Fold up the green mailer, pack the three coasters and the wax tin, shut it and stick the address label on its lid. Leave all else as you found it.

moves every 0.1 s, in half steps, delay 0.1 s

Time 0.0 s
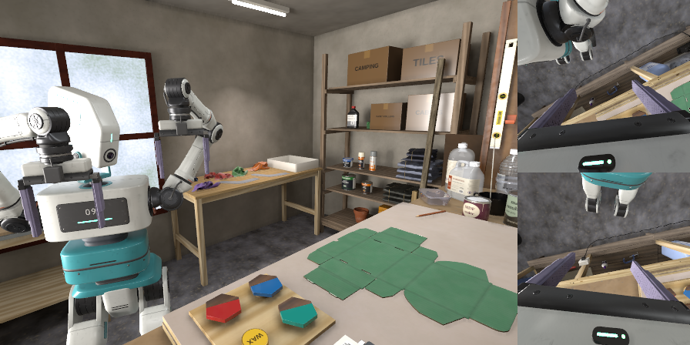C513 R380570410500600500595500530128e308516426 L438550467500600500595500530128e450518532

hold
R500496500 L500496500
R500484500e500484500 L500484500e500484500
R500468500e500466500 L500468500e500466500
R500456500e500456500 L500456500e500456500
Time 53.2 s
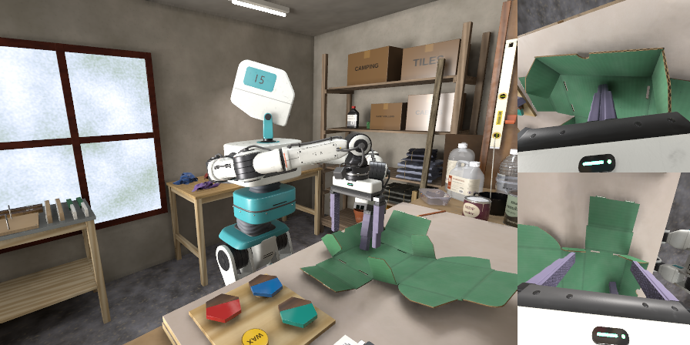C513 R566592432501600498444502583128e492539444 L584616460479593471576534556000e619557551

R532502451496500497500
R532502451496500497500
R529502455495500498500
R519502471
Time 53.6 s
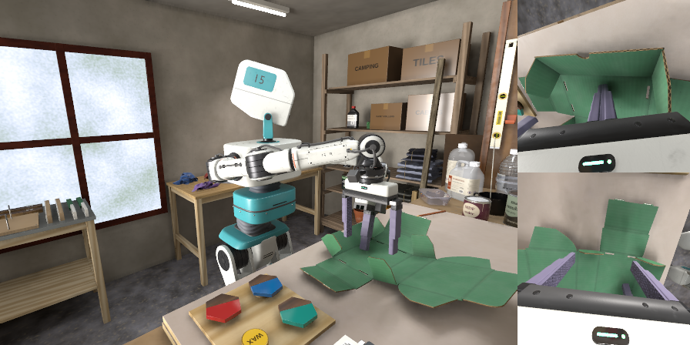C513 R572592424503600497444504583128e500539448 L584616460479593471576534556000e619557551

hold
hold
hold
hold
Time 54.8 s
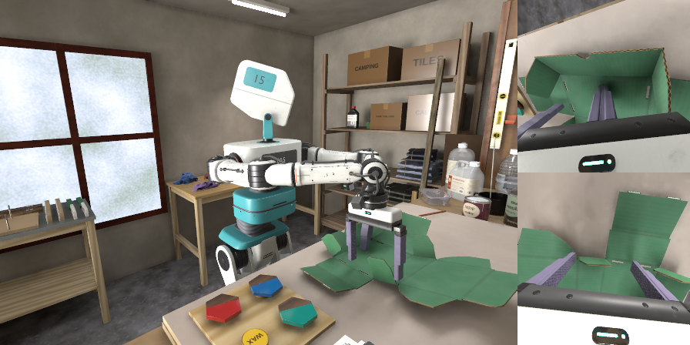C513 R575609420504600494445507583128e501547448 L584616460479593471576535556000e619557551

R492482515505500502500
R489468519510500506500
R486464520516500510500
R484464526520500513500
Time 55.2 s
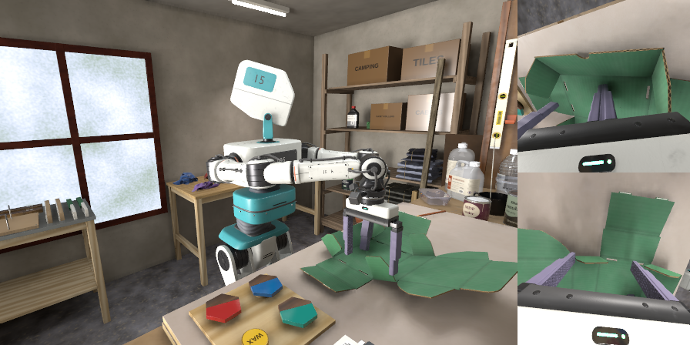C513 R572604423501600498445502583128e500546447 L584616460479593471576534556000e619557551

R481468529520500513500
R479474535517500512500
R477484536511500508500
R476492536e466492476
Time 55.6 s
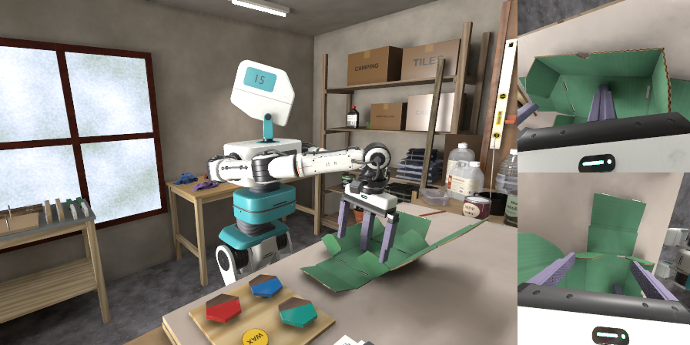C513 R568597430493599511445487583128e505543451 L584616460479593471576535556000e619557551

R473500536e453492472
R474508537500500500500
R477514536499500498500
R479516530499500498500
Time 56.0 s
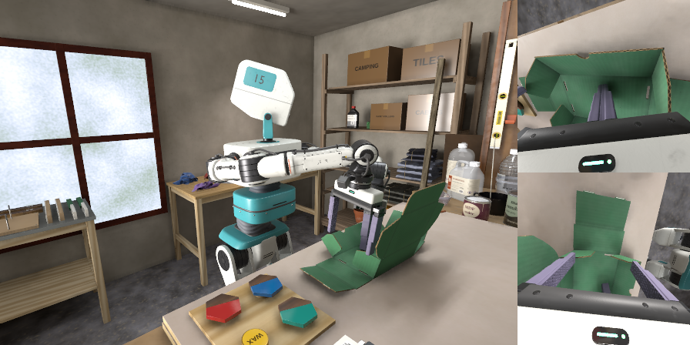C513 R562597438493599509445488583128e495542445 L584616460479593471576535556000e619557551

R486512518
hold
R502504499
hold
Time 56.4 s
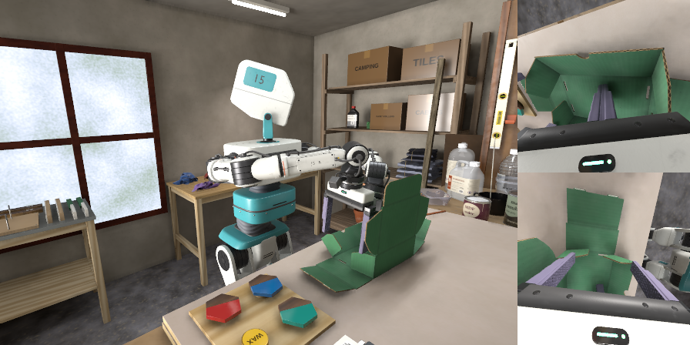C513 R560598441495599508445490583128e490543442 L584616460479593471576535556000e619557551

R502506499500500500500
R498510501493500495500
R498514501487498491500
R505508488488498493500
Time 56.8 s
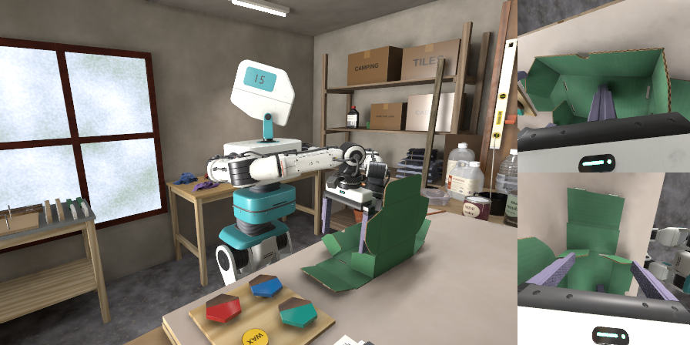C513 R560599442498600504445495583128e488543441 L584616460479593471576535556000e619557551

R518498473494500496500
R525500461
R524504462499500498475
R515510477500500500500
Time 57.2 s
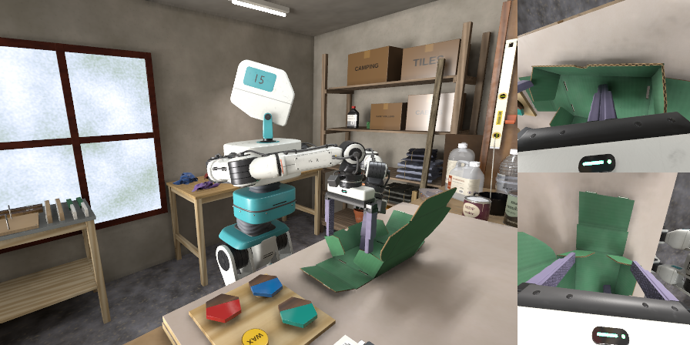C513 R563598437501600499444501583128e488542442 L584616460479593471576535556000e619557551

R509516491503500501460
R504518498504500503460
R503522501504500503460
R504522500504500503460
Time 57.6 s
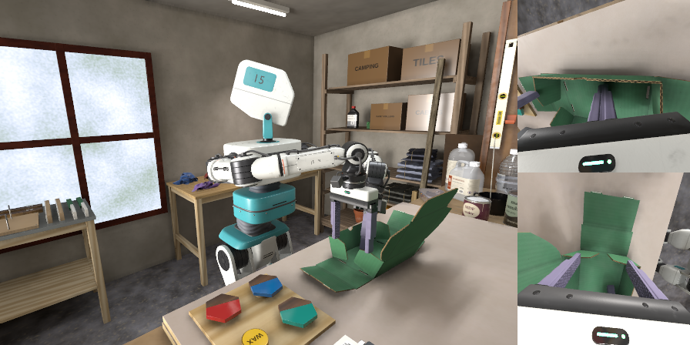C513 R564598436501600498445502583094e490542442 L584616460479593471576535556000e619557551

R504520500504500503473
hold
hold
R503512496503500501494 L512480501
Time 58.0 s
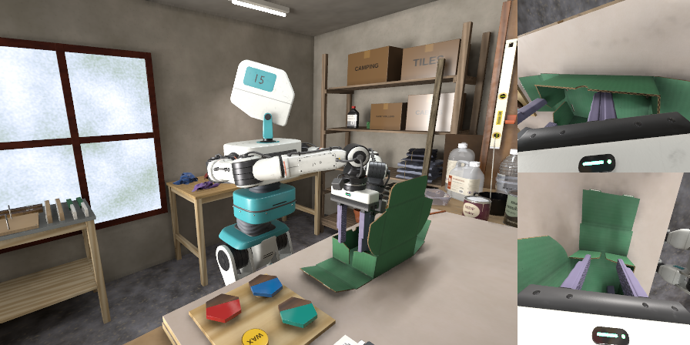C513 R565600436500600499445501583060e491543442 L584616459479593471576534556000e619557551

L522436505
R504510494 L535408507
L543410515500502500500
L564438522502504504500
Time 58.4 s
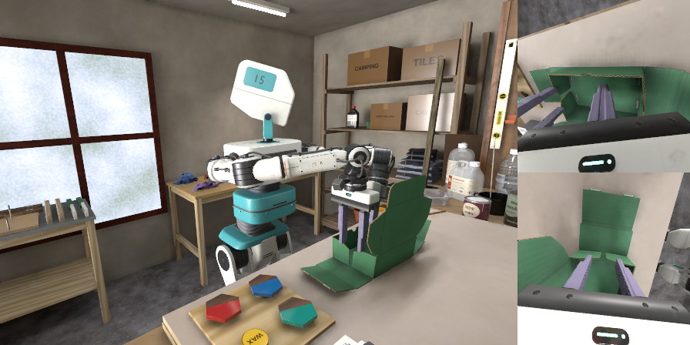C513 R565600436500600500445500583054e491543442 L589602461479593471576534556000e620553552

L584464530504506507500e515488531
L593478535504506509500e514490533
L594482537504506507500
L594484537504504507500
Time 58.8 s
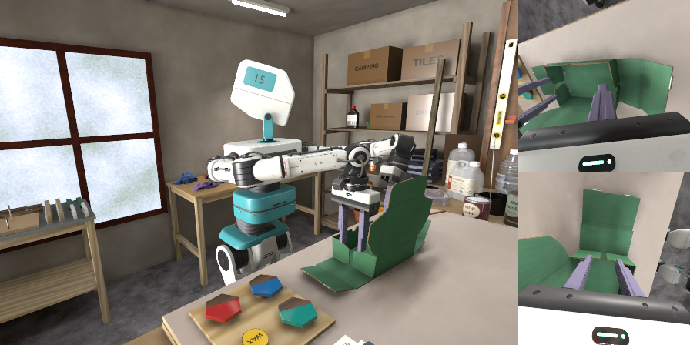C513 R565600436500600500445501583054e491543442 L606593469473593474576537553000e623549558

L595482534504504507500
L594486537504506507500
L593490539501506506500
L590500543497502508500
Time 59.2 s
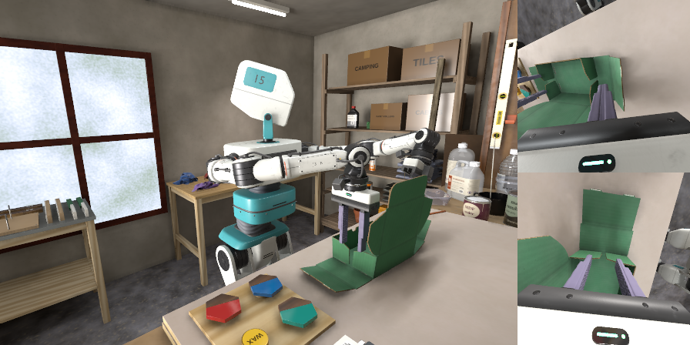C513 R565600436500600500445500583054e491543443 L627589477466591477576541551000e624548561

L582516545493500512500
L556550533492500515500
L529578515490500516500e506540517
L504592498490500516500
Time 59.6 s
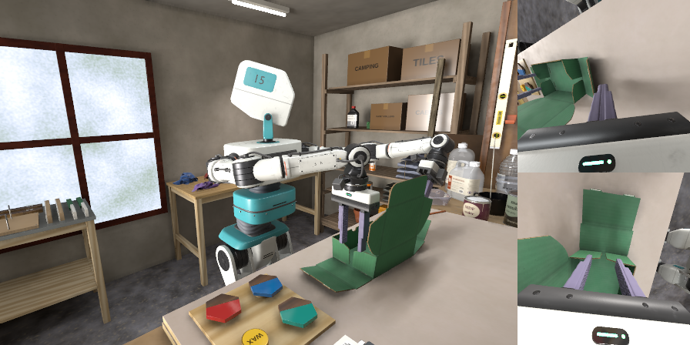C513 R565600436500600500445501583054e491543443 L641596486457586472571552547000e625551562

L480590486490500516500
L449568465491500513500
L431536454492500511515
L444504463
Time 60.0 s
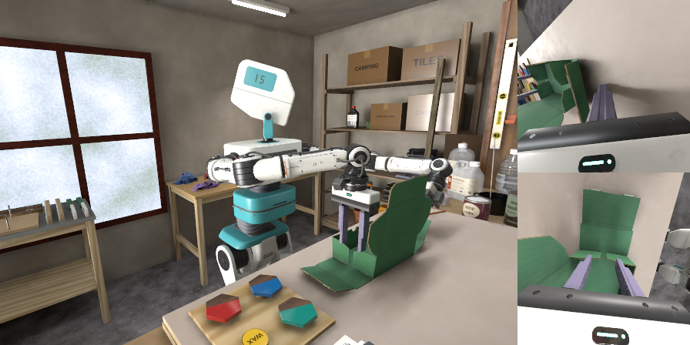C513 R565600436500600500445500583054e491543442 L634612481448578466565563543000e625562564

L472484478499498503530
L484472486
L482470486500500500540
L476468483500500500526
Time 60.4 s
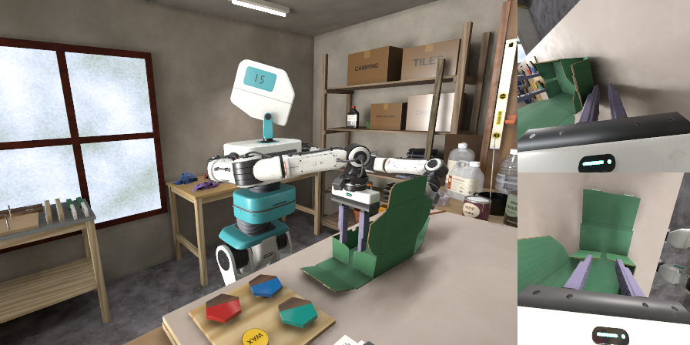C513 R565600436500600500445501583054e491543442 L627608476447577464564564543030e625564565

L469468477e500482491
L459472471e498484487
L453476467e497490484
L451484468e496494482
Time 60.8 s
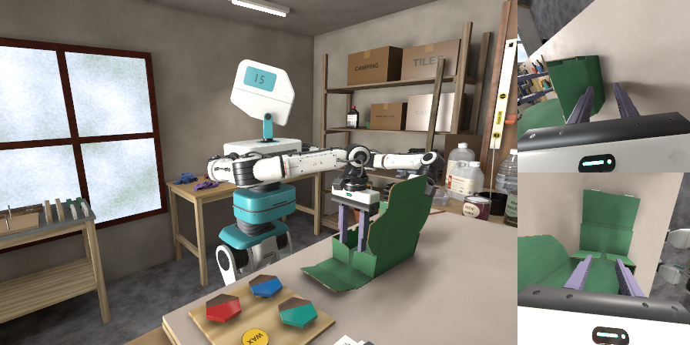C513 R565600436500600500445501583054e491543442 L619601471447577464564564543045e625561563

L454490469
L459500471
L463512474
L471524481
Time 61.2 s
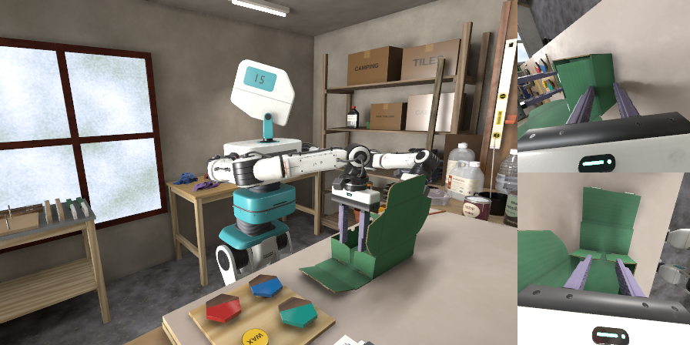C513 R565600436500600499445501583054e491543442 L610600465447577464564564543045e624560560

L482532486502502499497
L489540492510502488500
L493540495517500476494
L497540499520500472500
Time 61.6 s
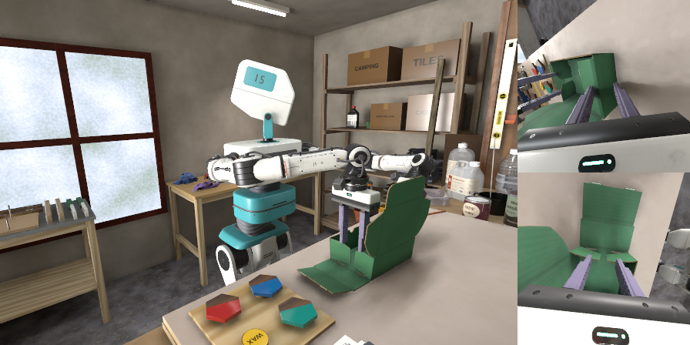C513 R565600436500600499445501583054e491543443 L607602463450579466566561543041e623561558

L500548500519500475500
L500552500518500478500
L500556500520500477495
L500562500520500477500
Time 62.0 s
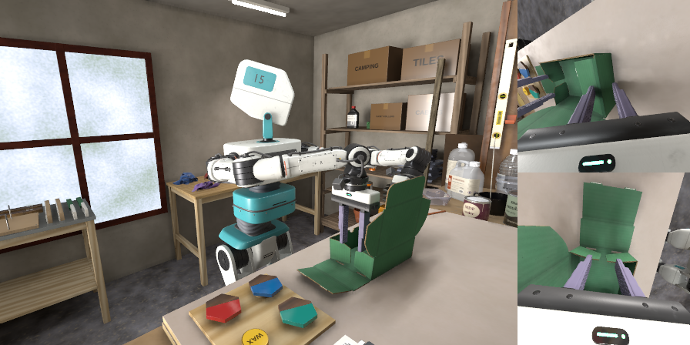C513 R565600436500600499445501583053e491543443 L607601463461588472574548548037e621556554

Re500502500 L501568502520500477500e486494476
L501572502521500474500
L501578502523500473496
L501582502523500473500
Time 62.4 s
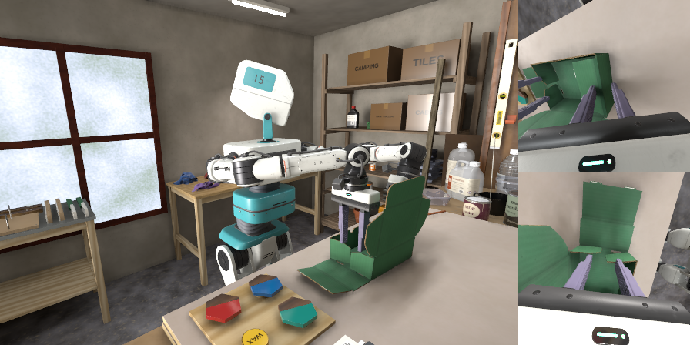C513 R565600436501600499445501583053e491543443 L607600463472594479579535551034e619551550

R505506493500500500500 L504506494501500502500
hold
L504510494
R499502498500500500500
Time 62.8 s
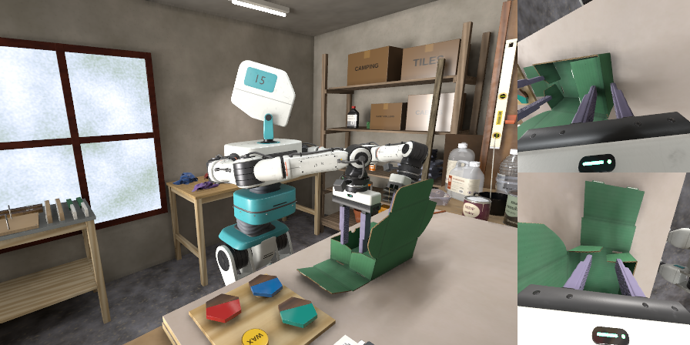C513 R566600435500600500445500583054e491543443 L607599462470593479578536551033e618551549

hold
R501504497
R501502497496500497509
R501500493487502491500
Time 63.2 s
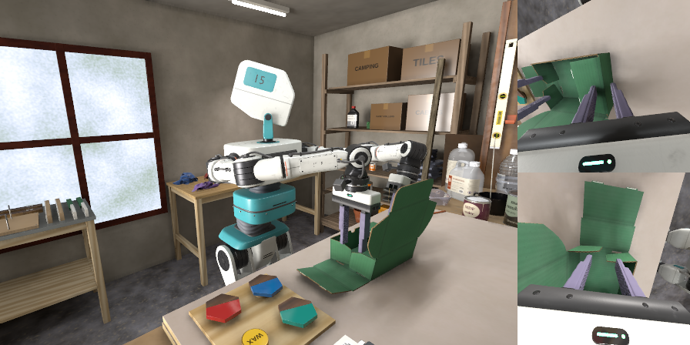C513 R565600435500600500445501583054e491543443 L607599462472594479579535551032e618550549

R501498488478502486500
R496498487484500490500
R488504488
R485508487
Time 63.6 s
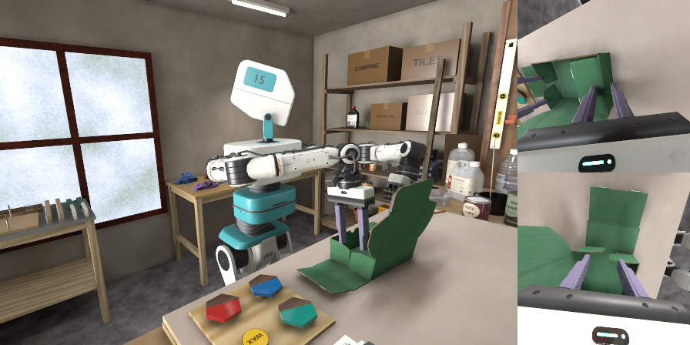C513 R565598434508599489446513583063e486542441 L607599462472594479579535551032e618550549

R488508488501500502496
R491512491507500505500
R497514495512500507492
R499514498511500508500 L503512501
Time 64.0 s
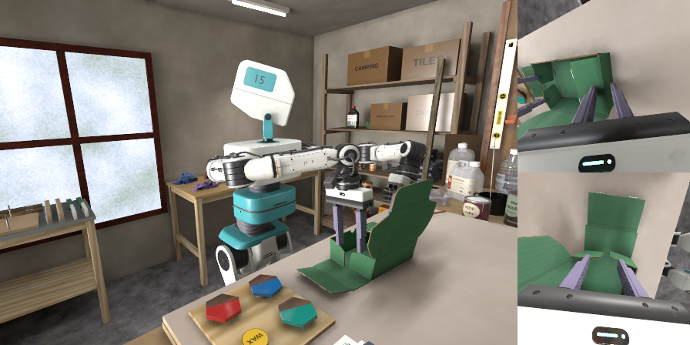C513 R563599432505600493446508584063e484542440 L607599462472594479579535551032e618550549

R500512500507500505500 L503510501
R499514503507500505500 L503508501
R499514503507500505500 L503504501
R501516502
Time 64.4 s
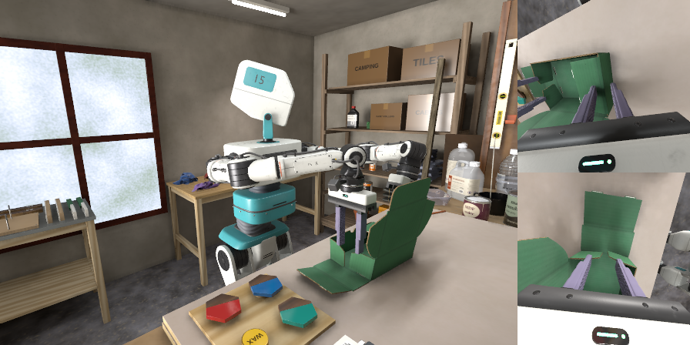C513 R562599433501600499446501584055e488543441 L607599462472594479579534551032e618550549

hold
hold
R502516499503498501491 L507504505495502513513
R503516496 L509500509489502528500
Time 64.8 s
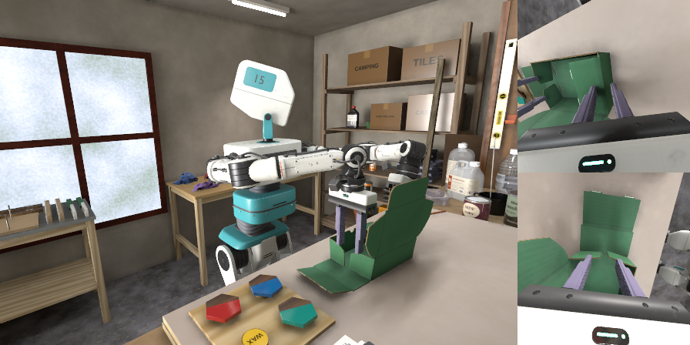C513 R562599433500600499446501584055e488543441 L607599462472594479579535551032e618550549

L510498506486500531500
L502498499486500527500
L495500494486500522500
L494502492487500520500e508518516
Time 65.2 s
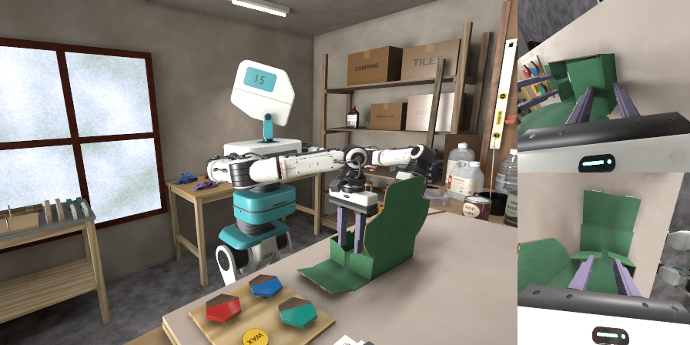C513 R562600433500600500445500584045e489544441 L608598463453583470569556545045e621556554

hold
L501502497497500504500
hold
hold
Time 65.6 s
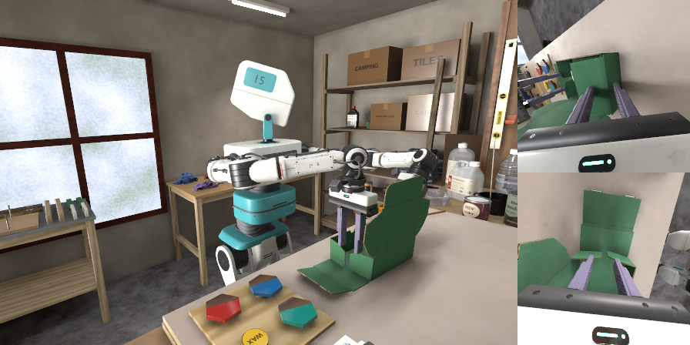C513 R562600433500600500445500584045e489544441 L607598462447578466565563542045e622558556

hold
hold
L499504498
L499506498
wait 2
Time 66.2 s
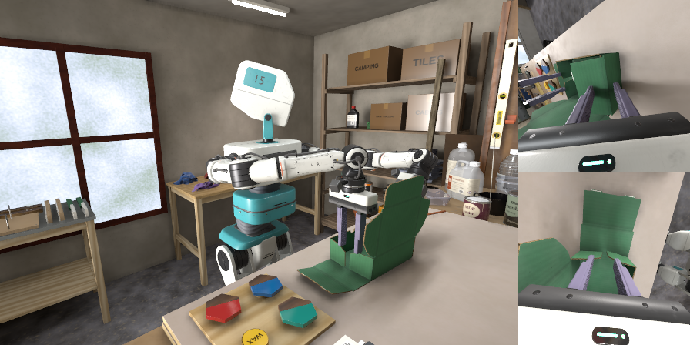C513 R562600433500600500445500584045e489544441 L607598462447578465565563542045e622558556

hold
L496512497501500502500
L493520495
L492528493
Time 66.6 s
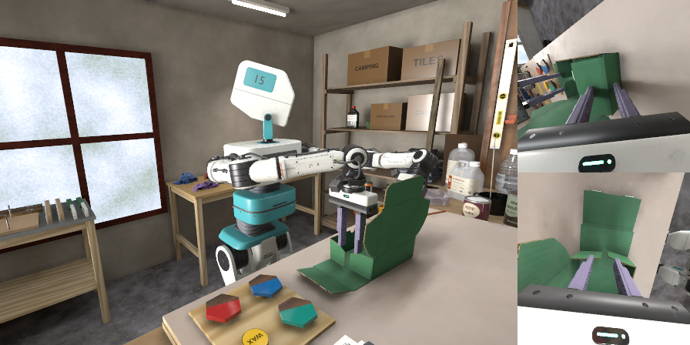C513 R562600433500600500445500584045e489544441 L606599462447577465565563542045e622559556

L492532493502500499497
L496532495507500488500
L498528496515500477500
L499520498516500474497
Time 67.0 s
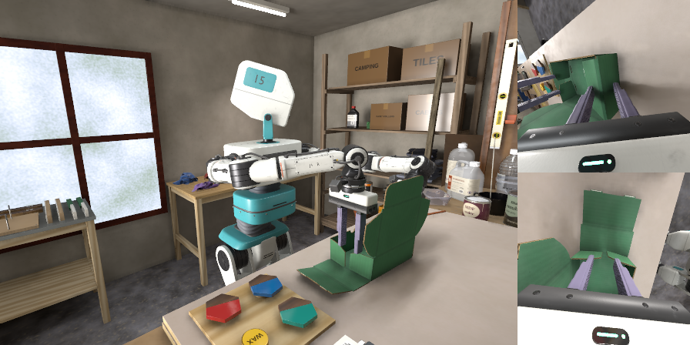C513 R562600433500600500445500584045e489544441 L605605461449579467566561544043e622561555

L501516497514500480500
L502512499512500483500
L502512499512500483495
L504514500512500483500
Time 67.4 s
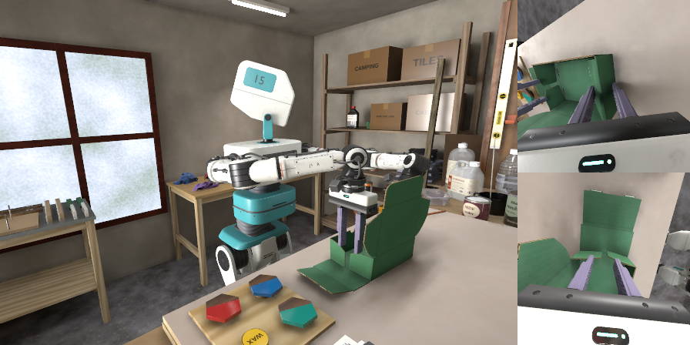C513 R562600433500600500445500584045e489544441 L604607461462589475575545549040e619557551

L504514500512500483500
L504512500512500483500
L502512499512500483497
L504514498512500483500
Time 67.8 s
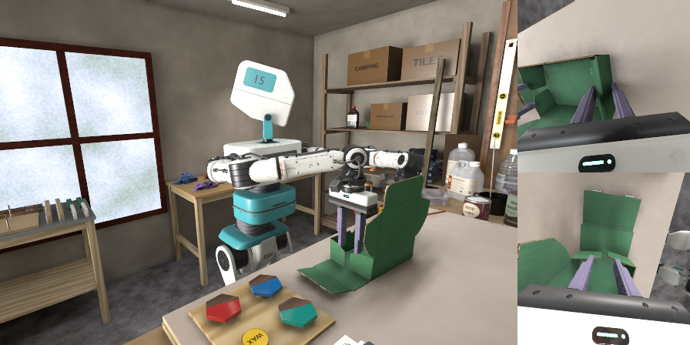C513 R562600433500600500445500584045e489544441 L604609461474595483579531552035e617554546

L504514500512500483500
L504512500512500483500
L503512501512500483500
L502512499511500481500e480484477
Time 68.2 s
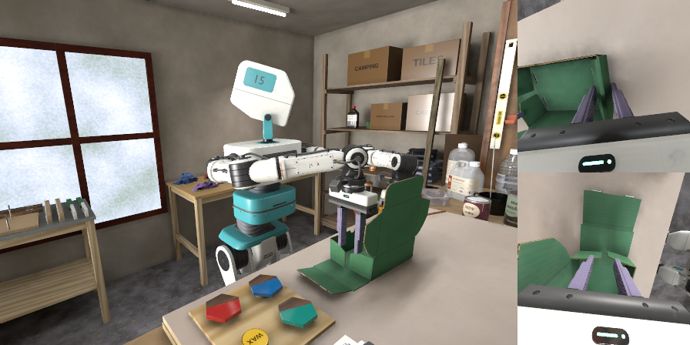C513 R562600433500600500445500584045e489544441 L605611461486599491582517554032e613552541

L504512498511500481500e478484477
L504512500512500483500
L504512500512500483468
L509512505513500480500
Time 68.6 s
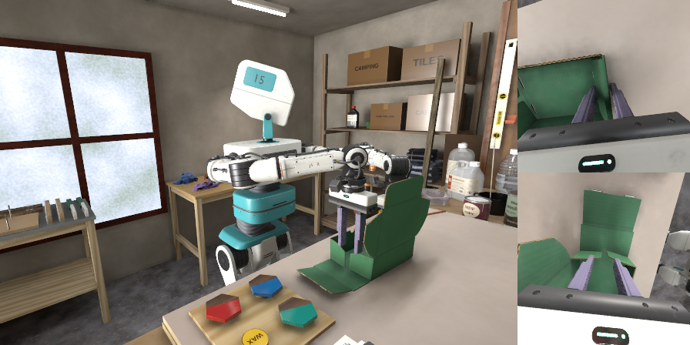C513 R562600433500600500445500584045e489544441 L605613461499600500584501555033e608549536

L515512508514500478500
L518512509513500485500
L520514510508500489500
L515516508
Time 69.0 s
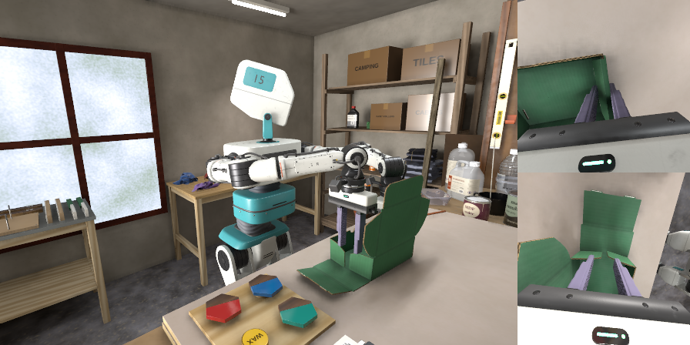C513 R562600433500600500445501584045e489544441 L606613462507600505583491555019e605548533

L512514507
hold
hold
L513514505514500480508
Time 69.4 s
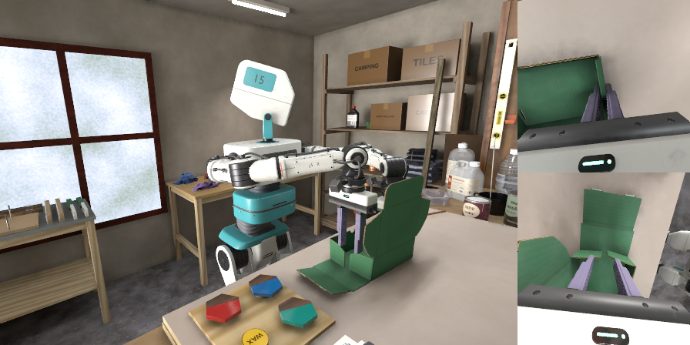C513 R563600433500600500445500584045e489544441 L607613462507600504583492555012e606548534

L512516503518502473517
L512516501516502474500
hold
L508516503512500483500
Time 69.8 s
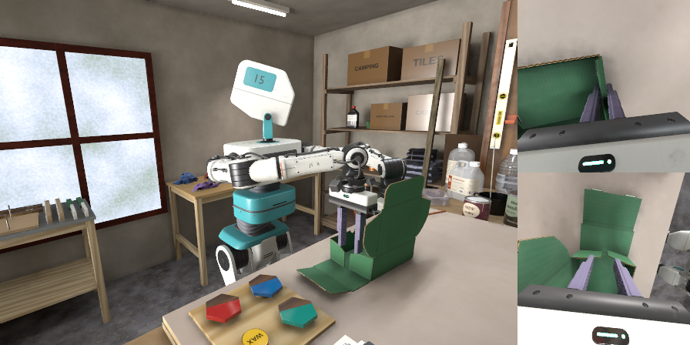C513 R563600433500600500445500584046e489544441 L607613462512599508583486554015e603548531

L500500500506500490500
L496466497497500504500
L495434494489500519500
L494416492485500525500
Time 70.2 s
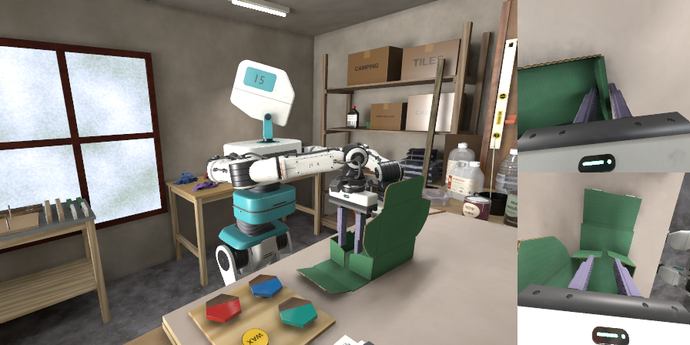C513 R563600433500600500445500584045e489544441 L608612462516598510583481553029e601547530

L489422492486500522500e517468521
L476454483492500515500e496478502
L466490476e480490486
L475514481e483506484
